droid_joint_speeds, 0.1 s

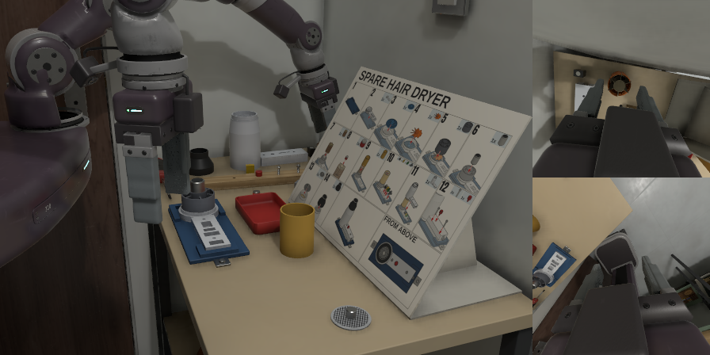R joints 1 -6 15 128 0 42 14, 316 -192 203, 1 0 -100, -25 -97 0, 71. L joints 28 53 9 61 5 40 -15, 591 453 94, 28 8 -96, 29 -96 0, 61. Torso joints 650. Base. Camera 411 -738 429, 3 93 -35, 100 -3 0

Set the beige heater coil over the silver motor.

[0.00, 0.00, 0.00, 0.00, 0.00, 0.00, 0.00, 0.24, 0.00, 0.14, 0.05, -0.05, 0.02, -0.14, -0.02, 0.35, 0.000, 0.000, 0.000, 0.00]
